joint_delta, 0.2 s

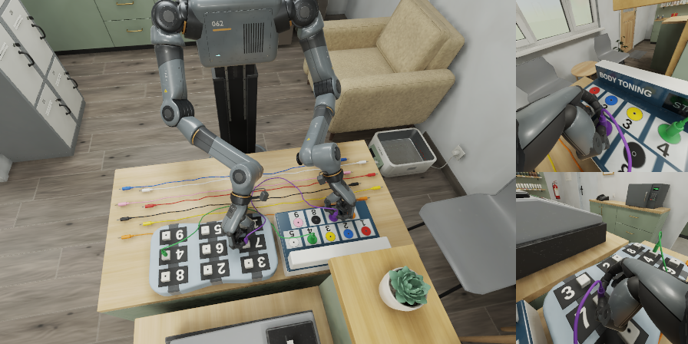R joints 38 12 -44 68 -7 -72 124, 716 -75 83, 44 32 -84, 49 -87 -8, 0, tips 17 34 108, 25 57 109, 6 45 63, -14 43 56. L joints 23 26 -29 86 -1 -72 104, 676 238 80, 36 -29 -89, -51 -86 7, 0, tips 16 -34 108, 25 -56 109, 6 -45 63, -14 -43 56. Torso joints 769. Base. Camera 1006 -110 945, -53 12 -84, 18 98 3

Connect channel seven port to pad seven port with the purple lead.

R503497498491504499498501t505519490i499481486m500500500r500500500 L502500498493502497497499t504480489i499518487m500500500r500500500 B500500500
